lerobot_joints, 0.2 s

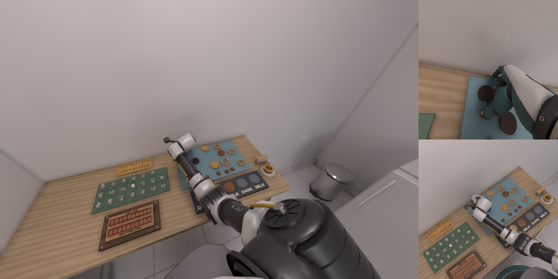R joints 33 7 68 -8 -63 44, 632 -321 31, 15 18 -97, 77 -64 0, 36, tips 15 12 113, 15 82 115, 6 43 74, -10 40 66, -21 39 59. Torso joints 399. Base. Camera 63 -58 661, 58 -49 -65, -64 -77 1
{"j1.pos": 32.8, "j2.pos": 7.0, "j3.pos": 67.9, "j4.pos": -7.6, "j5.pos": -63.3, "j6.pos": 43.7, "grip.pos": 38, "thumb_x.pos": 15.4, "thumb_y.pos": 11.7, "thumb_z.pos": 113.2, "index_x.pos": 15.1, "index_y.pos": 82.2, "index_z.pos": 114.9, "middle_x.pos": 6.3, "middle_y.pos": 43.4, "middle_z.pos": 73.8, "ring_x.pos": -10.2, "ring_y.pos": 40.1, "ring_z.pos": 65.8, "little_x.pos": -21.2, "little_y.pos": 39.0, "little_z.pos": 59.4, "t1.pos": 399.4, "forward.pos": 0.0, "left.pos": 0.0, "turn_left.pos": 0.0}

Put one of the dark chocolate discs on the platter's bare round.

{"j1.pos": 32.5, "j2.pos": 6.8, "j3.pos": 65.8, "j4.pos": -8.0, "j5.pos": -60.8, "j6.pos": 44.3, "grip.pos": 36, "thumb_x.pos": 15.4, "thumb_y.pos": 12.6, "thumb_z.pos": 112.5, "index_x.pos": 15.5, "index_y.pos": 79.7, "index_z.pos": 113.2, "middle_x.pos": 6.3, "middle_y.pos": 43.4, "middle_z.pos": 73.9, "ring_x.pos": -10.2, "ring_y.pos": 40.2, "ring_z.pos": 65.6, "little_x.pos": -20.9, "little_y.pos": 38.9, "little_z.pos": 59.5, "t1.pos": 399.3, "forward.pos": 0.0, "left.pos": 0.0, "turn_left.pos": 0.0}
